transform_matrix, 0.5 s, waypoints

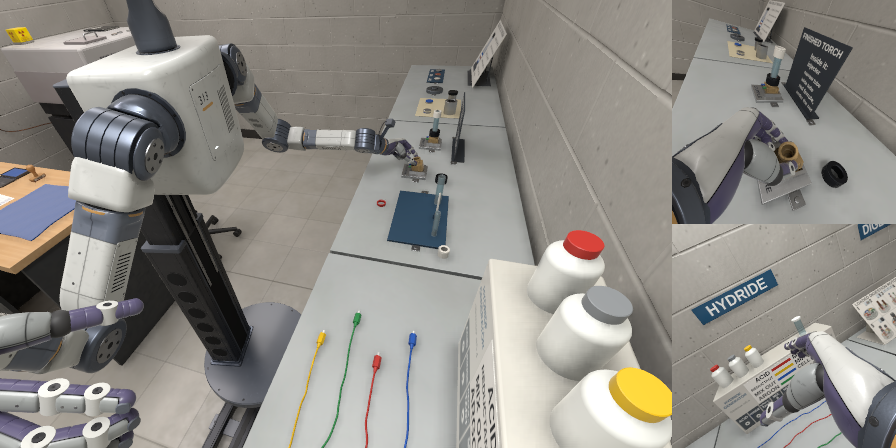R 262 -539 1272, 82 45 -35, 54 -82 21, 96, tips 15 -12 123, 21 106 124, 4 106 125, -13 107 122, -28 104 102. L 624 430 906, 77 -20 -61, -27 -96 -1, 15, tips 15 -25 124, 15 -65 125, 6 -44 70, -10 -40 62, -21 -39 56. Base. Camera 464 -655 1513, -11 75 -65, 99 9 -6
right matrix: 0.189 0.536 0.823 0.262 0.360 -0.817 0.450 -0.539 0.914 0.212 -0.347 1.272; gripper: 0.096; thumb: 0.015 -0.012 0.123; index: 0.021 0.106 0.124; middle: 0.004 0.106 0.125; ring: -0.013 0.107 0.122; little: -0.028 0.104 0.102
left matrix: 0.582 -0.265 0.769 0.624 -0.170 -0.964 -0.204 0.430 0.795 -0.012 -0.606 0.906; gripper: 0.015; thumb: 0.015 -0.025 0.124; index: 0.015 -0.065 0.125; middle: 0.006 -0.044 0.070; ring: -0.010 -0.040 0.062; little: -0.021 -0.039 0.056
base: 0.000 0.000 0.000

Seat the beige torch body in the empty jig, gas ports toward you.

left matrix: 0.621 -0.266 0.737 0.626 -0.182 -0.964 -0.195 0.430 0.762 -0.013 -0.647 0.909; gripper: 0.000; thumb: 0.018 -0.051 0.116; index: 0.019 -0.040 0.116; middle: 0.006 -0.044 0.065; ring: -0.009 -0.041 0.057; little: -0.021 -0.040 0.053
